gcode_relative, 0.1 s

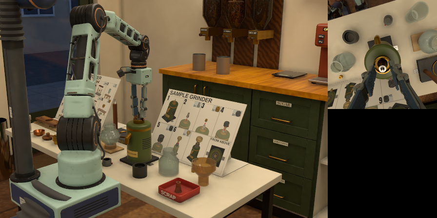R 474 219 219, 0 0 -100, 0 100 0, 34. Base. Camera -605 -959 656, 70 67 -26, 69 -72 0

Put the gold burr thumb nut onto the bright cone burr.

G91 G1 X0.5 Y-1.7 Z11.4
